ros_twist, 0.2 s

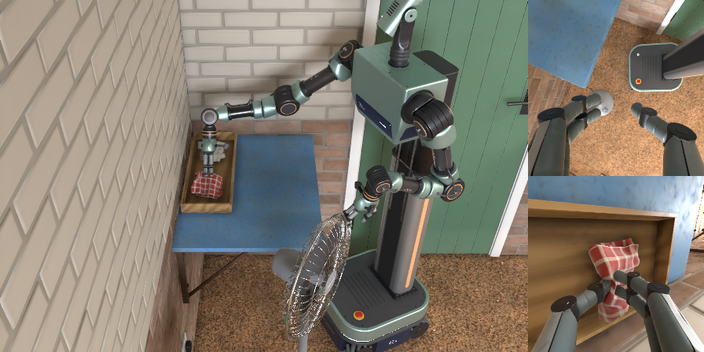R 643 -357 891, 22 42 -88, 37 80 47, 1, tips 0 -14 145, 12 5 146, -12 4 147. L 274 180 942, 10 -26 -96, -99 7 -12, 42, tips 0 30 146, 12 -29 146, -12 -29 147. Base. Camera 1166 1379 2322, -32 -71 -63, -91 41 -1

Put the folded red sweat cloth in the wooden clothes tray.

right_twist: {linear: {x: -0.048, y: -0.100, z: -0.062}, angular: {x: -0.08, y: -0.03, z: 0.01}}
right_gripper: {position: 0.000}
right_thumb: {thumb_x: 0.000, thumb_y: 0.000, thumb_z: 0.000}
right_index: {index_x: 0.000, index_y: 0.000, index_z: 0.000}
right_middle: {middle_x: 0.000, middle_y: 0.000, middle_z: 0.000}
left_twist: {linear: {x: -0.001, y: -0.002, z: 0.001}, angular: {x: 0.00, y: 0.00, z: 0.00}}
left_gripper: {position: 0.042}
left_thumb: {thumb_x: 0.000, thumb_y: 0.000, thumb_z: 0.000}
left_index: {index_x: 0.000, index_y: 0.000, index_z: 0.000}
left_middle: {middle_x: 0.000, middle_y: 0.000, middle_z: 0.000}
cmd_vel: {linear: {x: 0.000, y: 0.000}, angular: {z: 0.00}}
